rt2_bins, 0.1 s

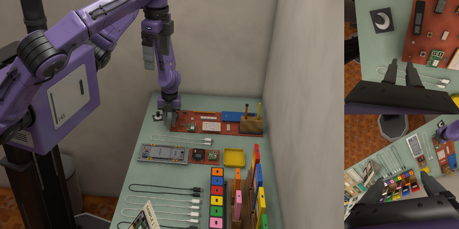R 420 60 493, 0 0 -100, 0 100 0, 94. L 328 358 47, 0 -1 -100, 96 29 0, 25. Base. Camera 837 -819 955, -32 76 -56, 92 39 0

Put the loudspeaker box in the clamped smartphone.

0 128 128 128 128 128 128 0 129 146 128 128 128 128 187 128 128 128
